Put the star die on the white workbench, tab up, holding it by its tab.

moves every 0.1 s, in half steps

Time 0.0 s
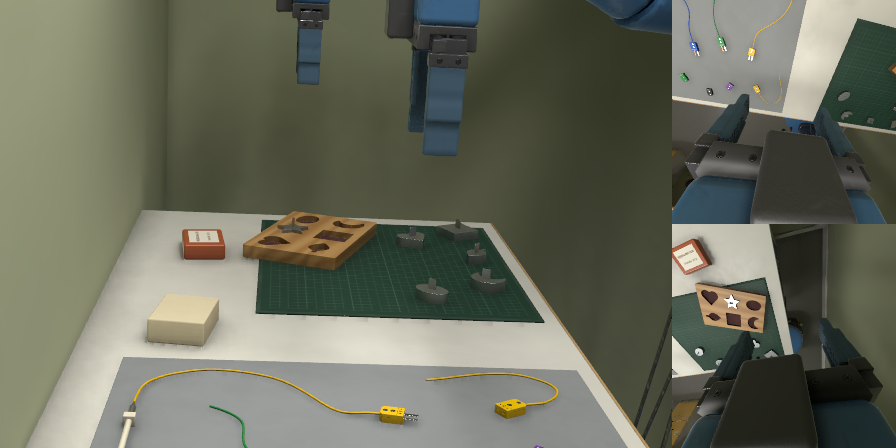C515 R497553617500600500495500600094e576503623 L527546479500600500495500600094e599513505

R500500500500500500460
R499502494500494500460 L501500497
R500504485500484500460 L501498493
R499508474500476500500 L503498488
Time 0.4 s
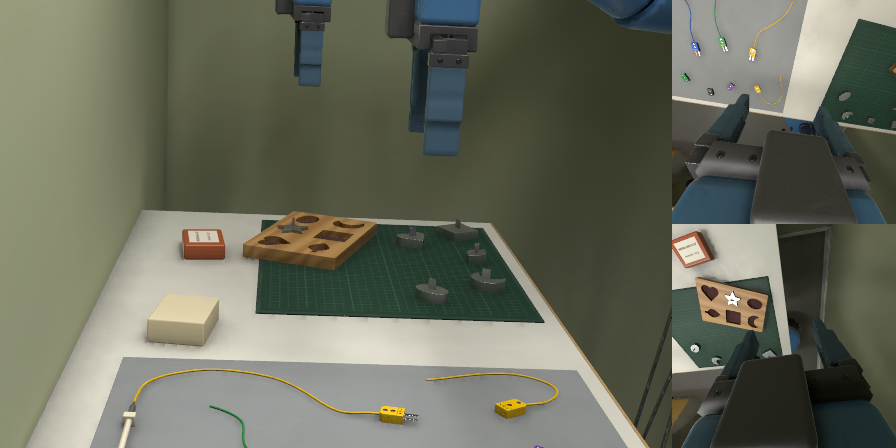C515 R496554615500600500487500599073e575503622 L527546478500600500495500600094e598513505

R499510468500470500460 L505500482
R499510463500466500464 L506500478
R499510463500464500500 L506500473
R500512465500464500500 L507500466
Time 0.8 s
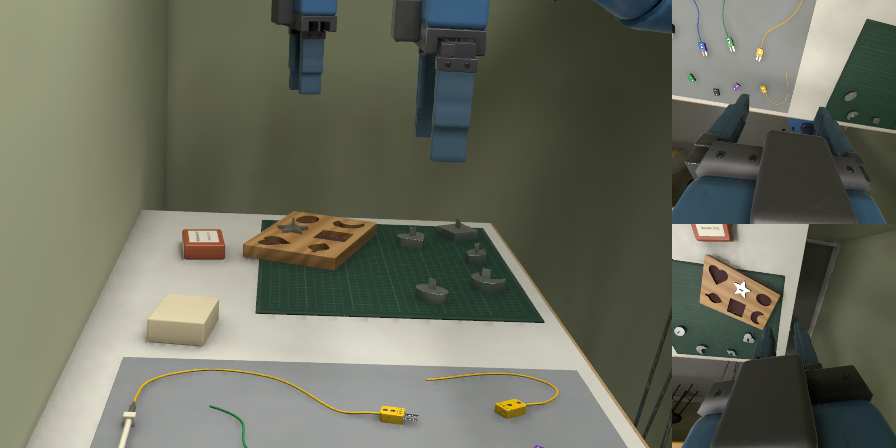C515 R496556607500600501462500592029e575502619 L529546472500600500495500600094e598513503

R500512465498464501500 L507500462
R499512463498466501500 L508498459
R499512463500466500500 L509498457
R500512465500466500500 L509500457
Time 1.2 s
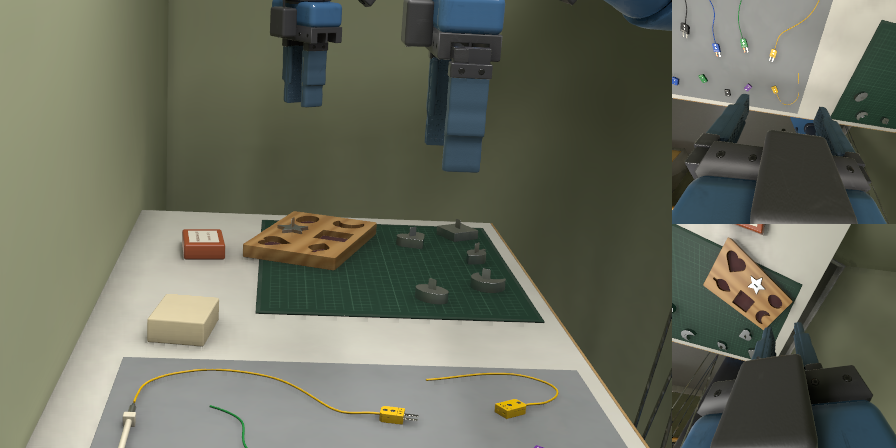C515 R496559599501600500438500578029e574501616 L530546463500600500495500600094e598511499

R498510466500466500500 L509500457
R499510463500464500500 L509498457
R499512463498464501500 L508498455
R500512465498466501500 L507500457
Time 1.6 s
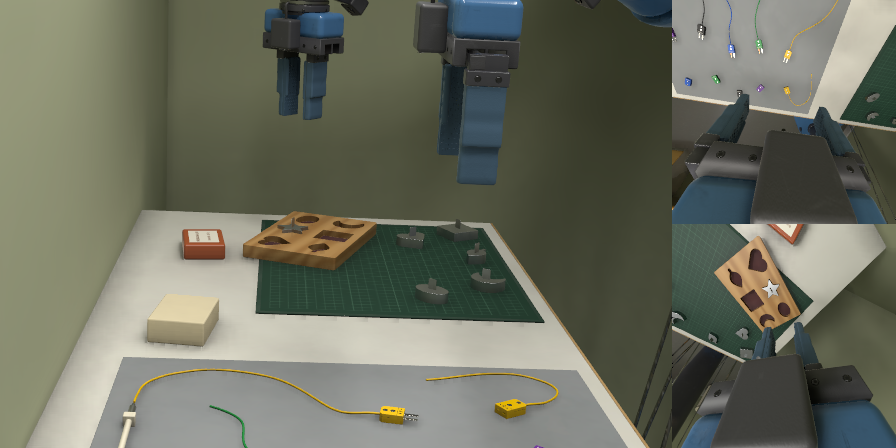C515 R495562591500600500419500559029e572499612 L532546453500600500495500600094e597510495

R498510466501466502500 L508500459
R498510466501466502500 L508498464
R499512468500470500500 L508498468
R500508476500476500500 L506500473
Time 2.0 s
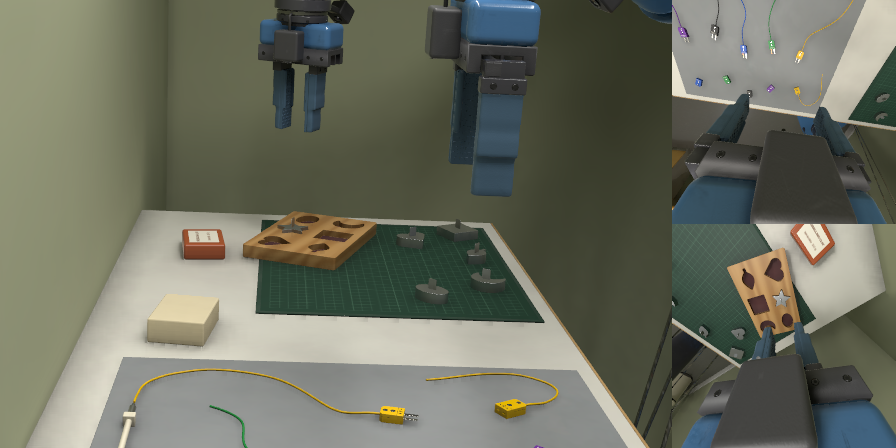C515 R495565584500600500407500537029e571496608 L534546445500600500495500600094e597508491

R499504483498484501500 L504500479
R500502491500492500500 L503498483
R501500497500496500500 L503498488
hold
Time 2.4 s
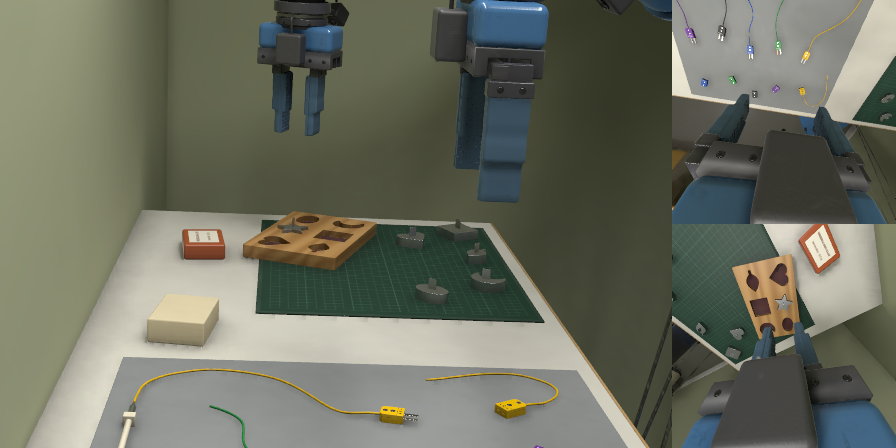C515 R495565582500600500405500531029e570495607 L534546442500600500495500600094e596507489

hold
hold
R500504500 L500504500
R500518500e500516500 L500516500e500518500
R500532500e500536500 L502532499e500536500
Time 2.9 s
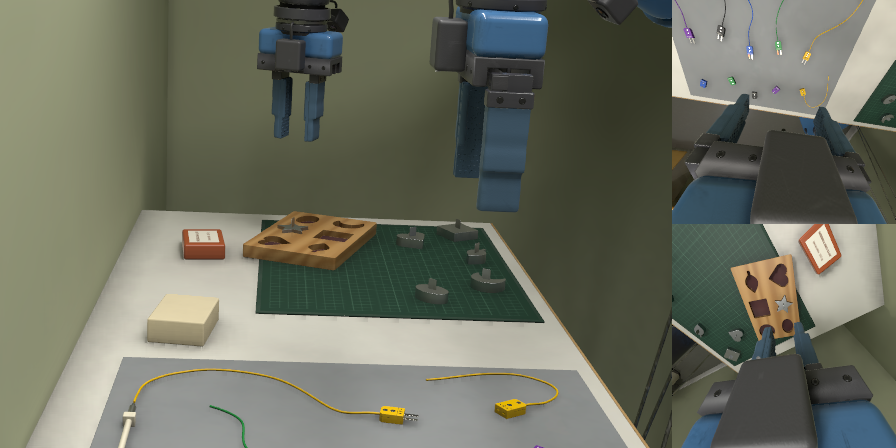C515 R495568582500600500405500531029e570497607 L534549442500600500495500600094e596508489

R500546500e500544500 L500546500e500544500
R500552500e497540499 L500552500e503544501
R500548500e498538501 L500548500e503542501
R500540500e500540500 L500540500e500540500
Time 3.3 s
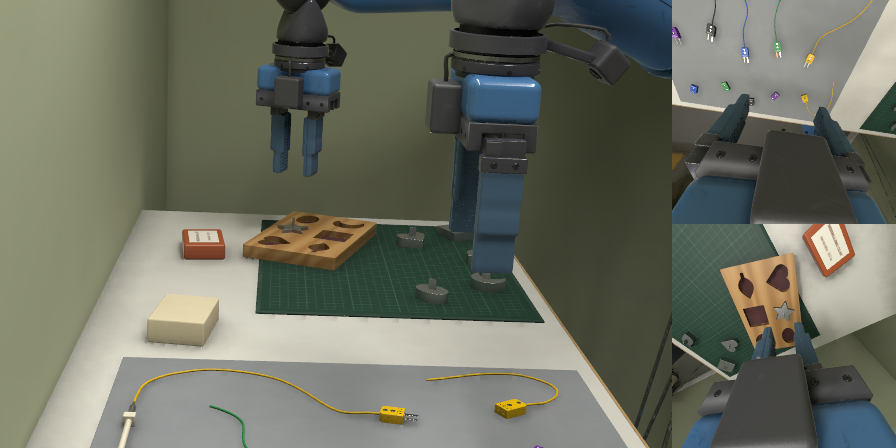C515 R495579582500600500405500531029e570506607 L534560442500600500495500600094e597518489

R500536500e500540500 L500536500e500540500
R501538502e500540500 L501538502e500540500
R500530500e501542502 L501532502e500538500
R500518500e503534501 L500518500e499530498
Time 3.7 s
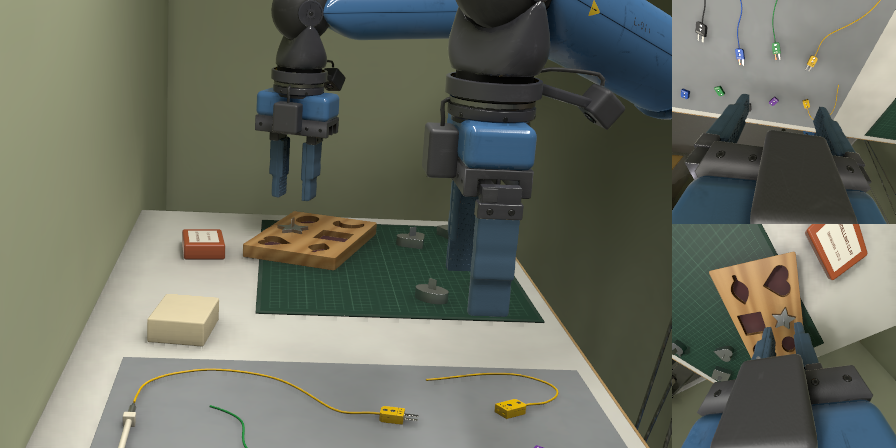C515 R495587582500600500405500531029e570515607 L534568442500600500495500600094e597527489

hold
L502498499
hold
hold
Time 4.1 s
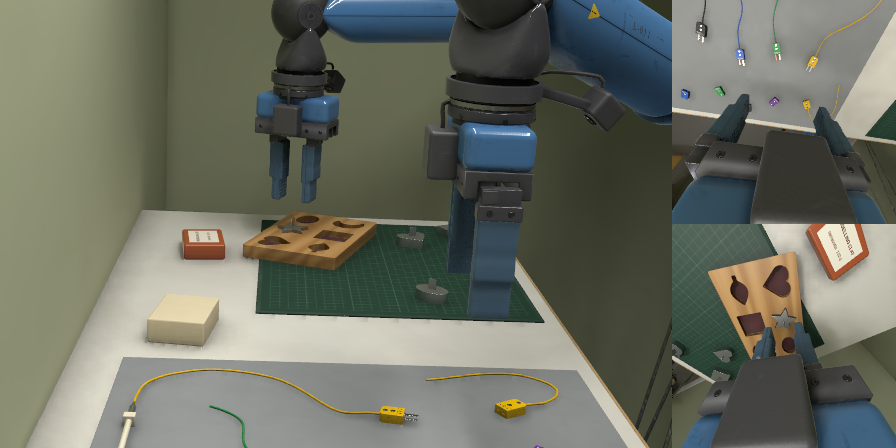C515 R495587582500600500405500531029e570517607 L534568442500600500495500600094e596528488

hold
R500514500
R502528499
R502530499
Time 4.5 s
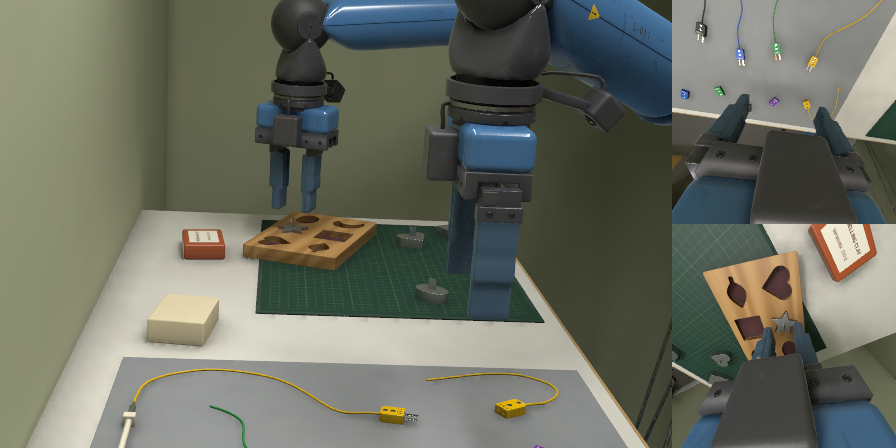C515 R495591582500600500405500531029e570516607 L534568442500600500495500600094e596529488

R500528500
R500522500
R500516500
R500508500
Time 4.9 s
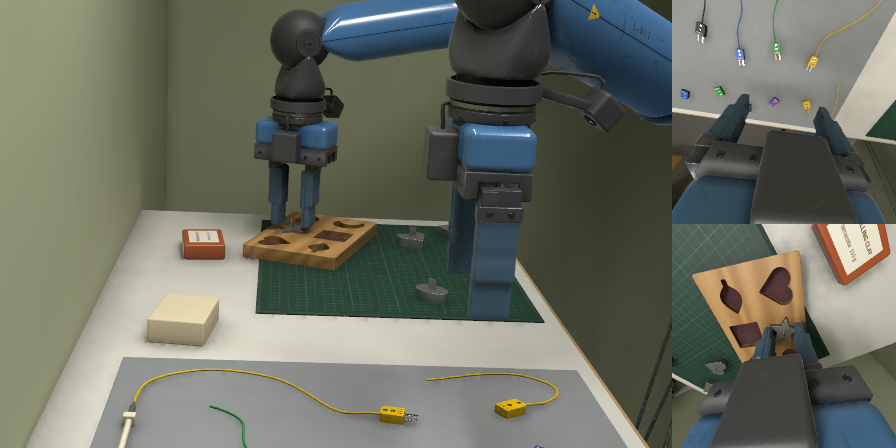C515 R495595582500600500405500531029e568514606 L534568442500600500495500600094e596529488

hold
hold
R501500502500500500470
hold
hold
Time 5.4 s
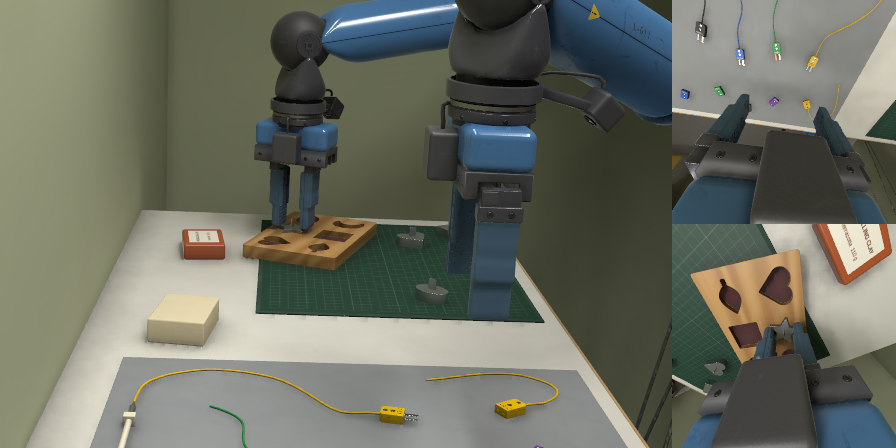C515 R495596582500600500405500531020e568514606 L534568442500600500495500600094e596529488

hold
hold
hold
R500496500
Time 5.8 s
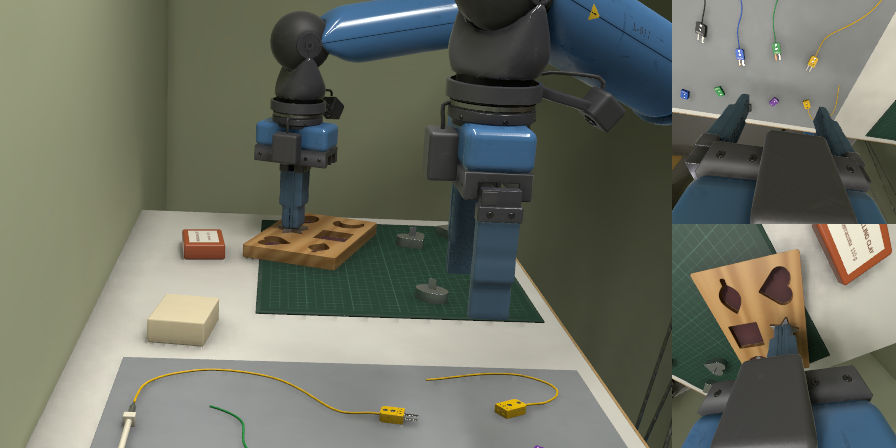C515 R495596582500600500405500531000e568514606 L534568442500600500495500600094e596529488

R500488500
R502480499
R503470497
R508462492
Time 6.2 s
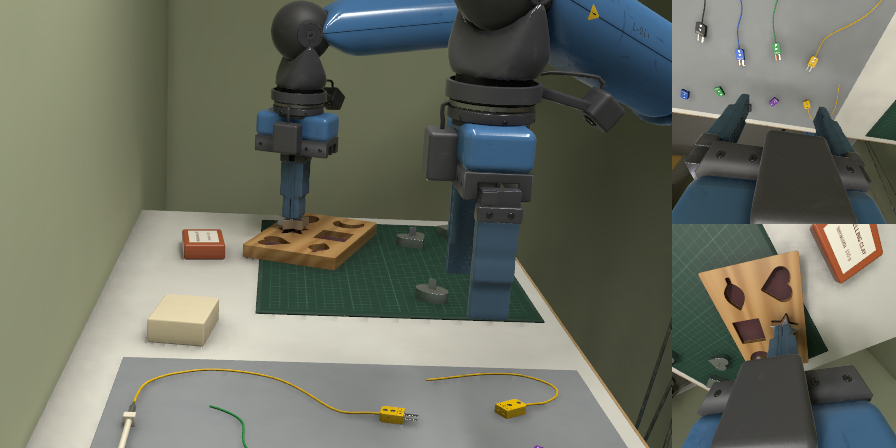C515 R495591582500600500405500531000e569516606 L534568442500600500495500600094e596529488

R527462466
R549470439
R566484423
R569494415
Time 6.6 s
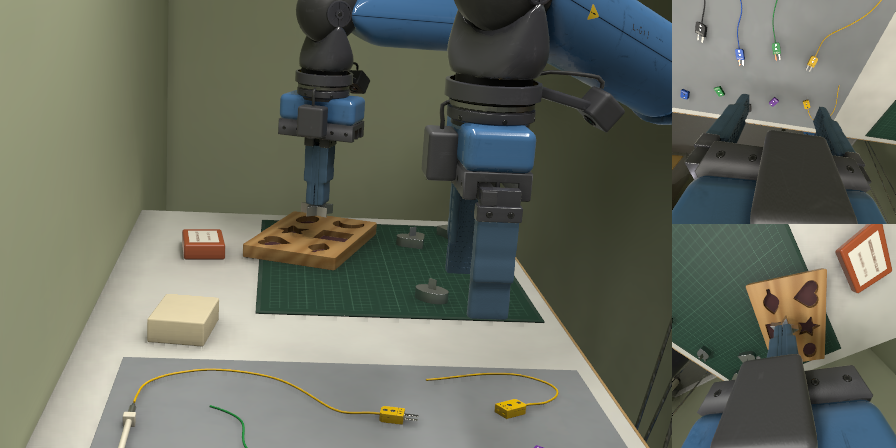C515 R505585570500600500405500531000e578522603 L534568442500600500495500600094e596529488

R571500414
R571500414
R569500415
R569498415
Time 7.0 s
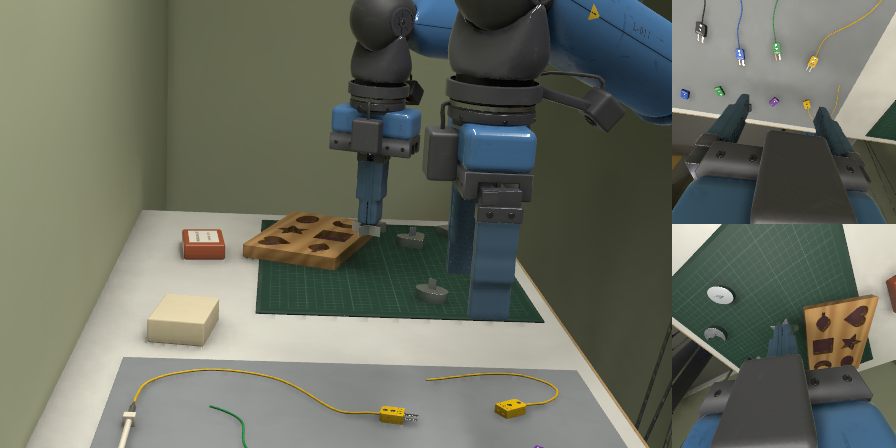C515 R520585550499600500405499531000e586526596 L534568442500600500495500600094e596528488

R571500414
R571500414
R569498415
R569498415
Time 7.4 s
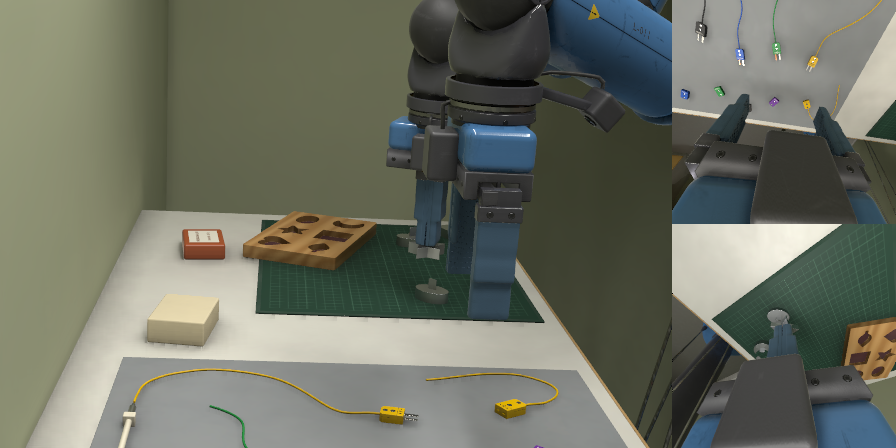C515 R536585531500600500405499531000e592525588 L534568442500600500495500600094e596529488

R571500414
R569502415
R564514422
R555528432
